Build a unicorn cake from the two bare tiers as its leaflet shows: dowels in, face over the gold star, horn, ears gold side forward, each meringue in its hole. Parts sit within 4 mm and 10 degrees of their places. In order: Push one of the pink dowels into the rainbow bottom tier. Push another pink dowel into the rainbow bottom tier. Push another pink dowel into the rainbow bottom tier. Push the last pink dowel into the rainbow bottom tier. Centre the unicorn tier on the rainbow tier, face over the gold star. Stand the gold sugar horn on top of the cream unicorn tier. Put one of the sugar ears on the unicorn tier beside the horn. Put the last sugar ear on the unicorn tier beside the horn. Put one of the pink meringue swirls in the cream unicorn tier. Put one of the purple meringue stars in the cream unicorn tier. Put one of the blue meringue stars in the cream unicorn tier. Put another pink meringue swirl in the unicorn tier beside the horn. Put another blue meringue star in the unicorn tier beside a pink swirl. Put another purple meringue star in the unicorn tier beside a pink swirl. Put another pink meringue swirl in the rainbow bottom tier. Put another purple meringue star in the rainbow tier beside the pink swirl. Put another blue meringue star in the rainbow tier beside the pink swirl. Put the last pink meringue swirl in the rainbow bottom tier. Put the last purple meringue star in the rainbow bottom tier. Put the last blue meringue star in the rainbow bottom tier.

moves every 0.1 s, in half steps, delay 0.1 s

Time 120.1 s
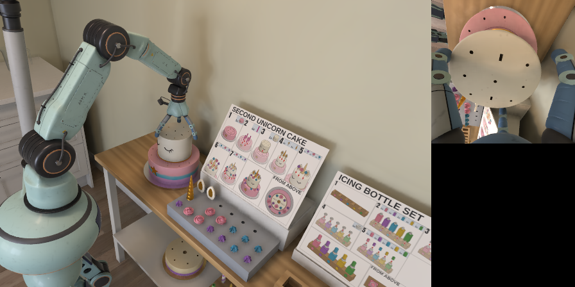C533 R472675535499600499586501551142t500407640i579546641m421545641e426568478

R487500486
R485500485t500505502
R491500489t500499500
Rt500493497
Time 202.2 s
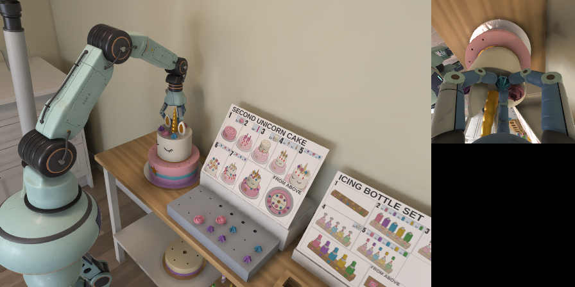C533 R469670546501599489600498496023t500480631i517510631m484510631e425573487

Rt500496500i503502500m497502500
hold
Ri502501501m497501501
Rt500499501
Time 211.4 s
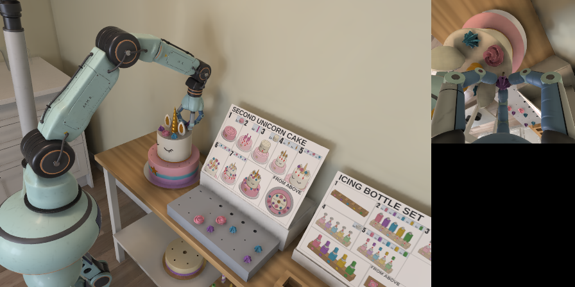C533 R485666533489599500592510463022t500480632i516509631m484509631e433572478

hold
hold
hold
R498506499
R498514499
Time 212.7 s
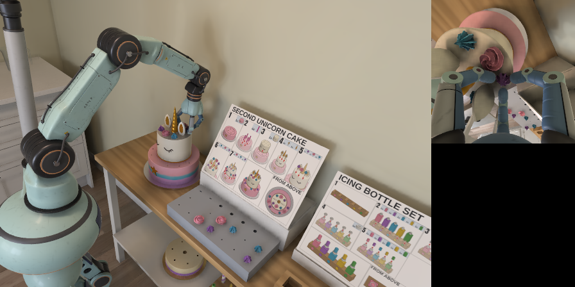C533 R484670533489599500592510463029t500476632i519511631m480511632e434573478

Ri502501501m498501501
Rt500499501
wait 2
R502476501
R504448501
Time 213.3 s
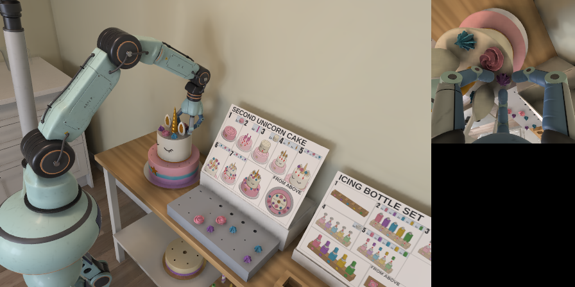C533 R484670533489599500592510463034t500475633i521512632m478512633e434573478

R506416500
R508392500t500495500i505503500m495503500
R509376496500498500500t500494500
R512384487500490500500
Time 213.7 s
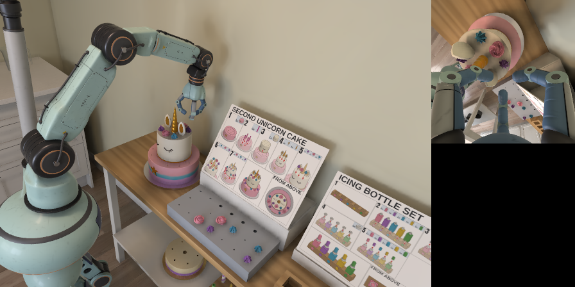C533 R486650533489599500592510463039t500472633i524514632m476514633e431570475

R516426451500464500500i502501500
R520480414501436498500
R522530396501426498500
R519564397501426496500
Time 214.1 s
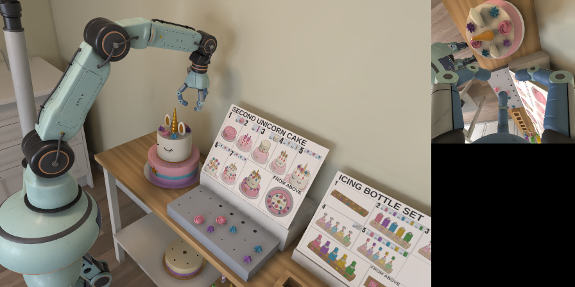C533 R489638520491600498599509495046t500469633i526515632m473515633e428565469

R518580399501426496500
R517582403501428496500
R515582404501430498500
R515584402501428498500
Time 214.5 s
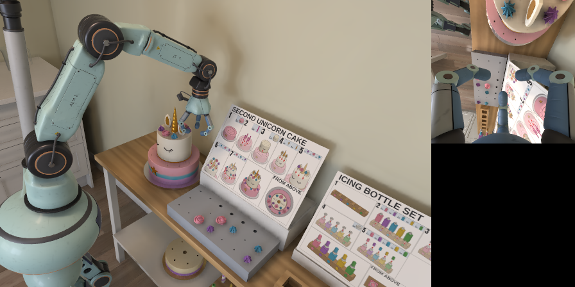C533 R493656498495600495588506547046t500469633i526515632m473515633e427561461

R517582405502430499500
R515582402502430499500
R515582402502430499500
R515582402502428499500
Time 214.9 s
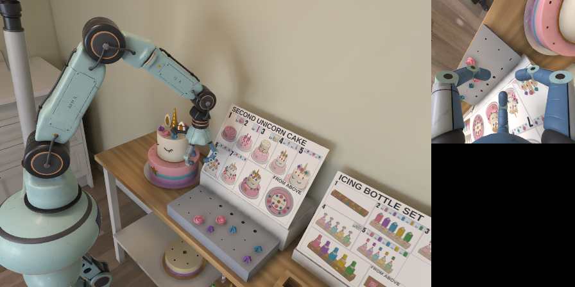C533 R497674477498600496552504585046t500469633i526515632m473515633e431562455

R517582403504428499500
R517582403504430501500
R517580405502432501500
R514576415502436499500
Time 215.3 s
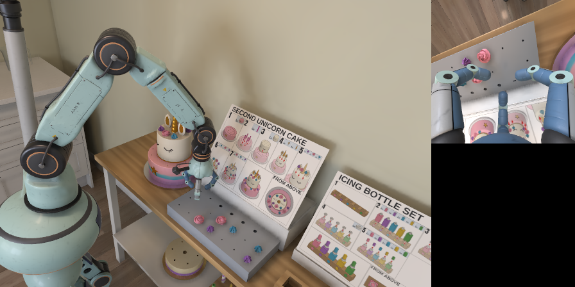C533 R500692456499600499502501600046t500469633i526515632m473515633e440566449

R509564438501454498500
R506548466501474498500
R503526488
R501510498498498499500
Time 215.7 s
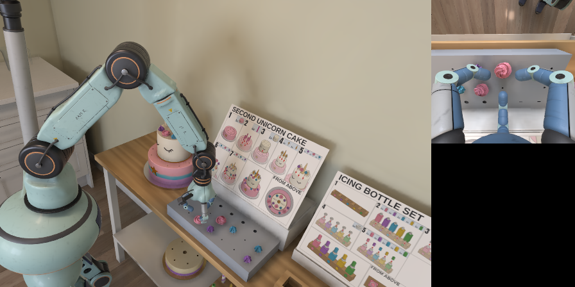C533 R502704444500600501473499596046t500469633i526515632m473515633e449573443

hold
hold
R500520500t500503500i498499500m502499500
R501542498t500501500i497498499m503498499
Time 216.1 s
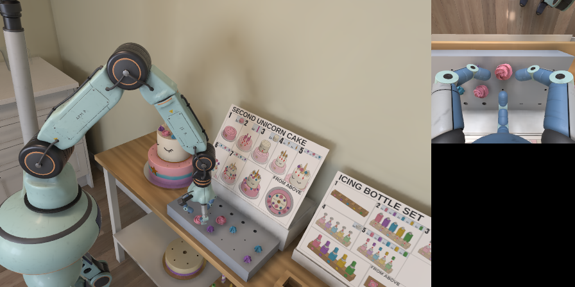C533 R503705444500600500473500596046t500469633i526515632m473515633e450574443

R501548498t500503500i498499500m502499500
R500538500t500502499i497498499m504498499
R498522501t500502500i500500501m501500500
hold
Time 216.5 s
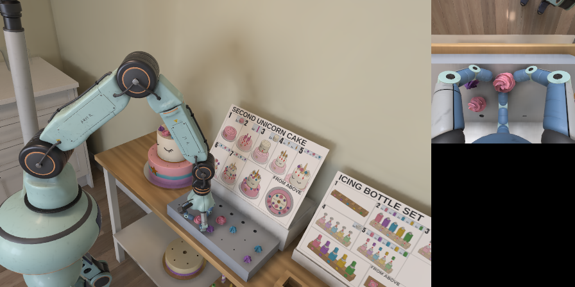C533 R503714444500600500473500596038t500472632i523514632m477513632e455579443

Rm498501501
R500504500t500504501i497498501m503498501
hold
Rt500504501i496498501m504498501
Rt500499500i500500501m500500501
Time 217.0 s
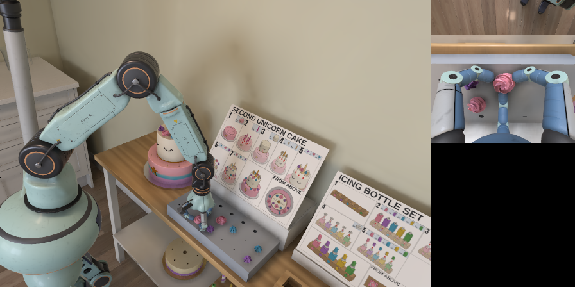C533 R503714444500600500473500596033t500475633i521512632m479512632e455579443

Rt500501498i497498498m503498498
Rt500502498i496498497m504498497
Ri496498498m504498498
Rt500503499
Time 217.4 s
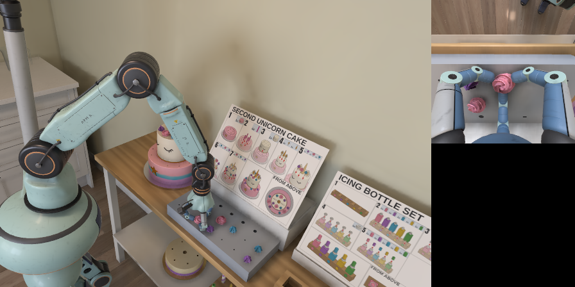C533 R503714444500600500473500596031t500476632i520512631m480512631e455579443

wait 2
R500480500
R500454500
R497426503
R495408511
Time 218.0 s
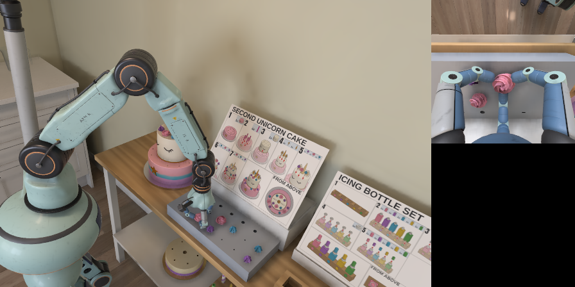C533 R503710444500600500473500596031t500476632i520512631m480512632e453576443

R485410539504498501500
R471422571507498504500
R461450599509498505500
R455474612509498505500i497498499m504497498
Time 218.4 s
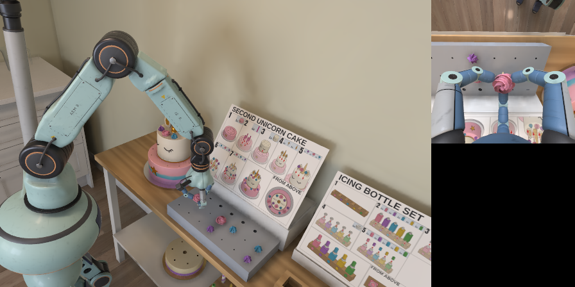C533 R499691452500600502472498596031t500476632i520512631m480512632e440566445

R454488616511498505500
R455492614512498503500
R453492613512498503500
R452492617512498503500
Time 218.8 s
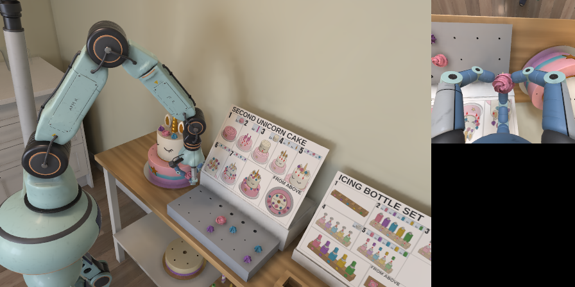C533 R490687477497600509471491595031t500476632i520512632m480512632e433563453

R455498614512498503500
R461506601511500505500
R471522571509500505500
R485534537
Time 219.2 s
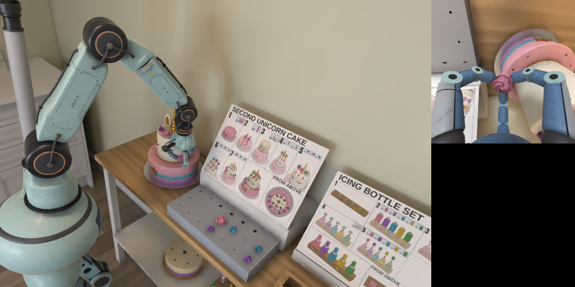C533 R480686501495599516470483594031t500476632i520512632m480512632e430563461

R494528515m503496498
hold
hold
hold
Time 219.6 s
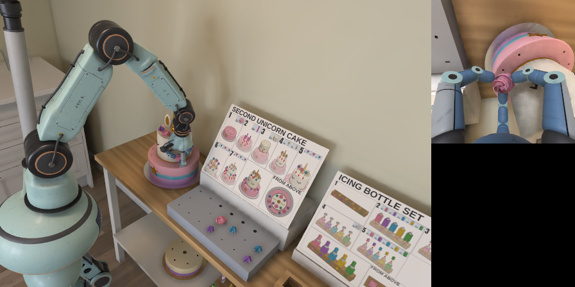C533 R478691506494598518470481594031t500476632i520511632m480511632e432565464

R499508502
R499516504
R500516506
R502512507
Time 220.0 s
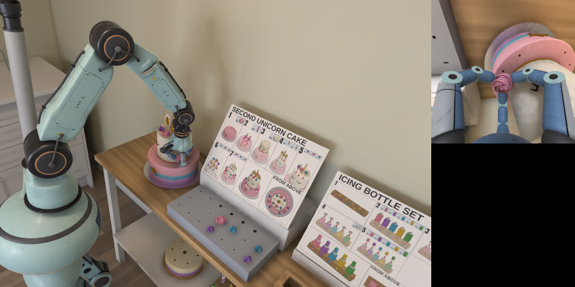C533 R478693506494598518470481593031t500476632i520511632m479511632e433566465

R501508504
R499508502
R500506500
hold
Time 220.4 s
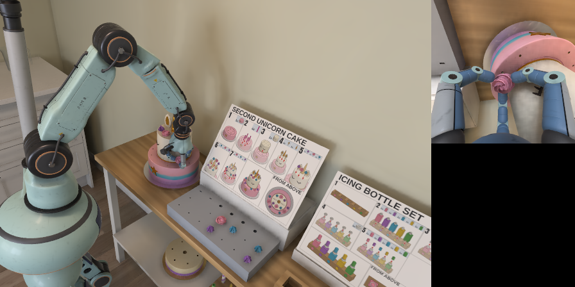C533 R478695507494598518470481593031t500476632i520511632m479511632e435568466

hold
hold
R500506500
R499512502t500502500i498498499m503498499
R499510502t500501500i499499500m501499500
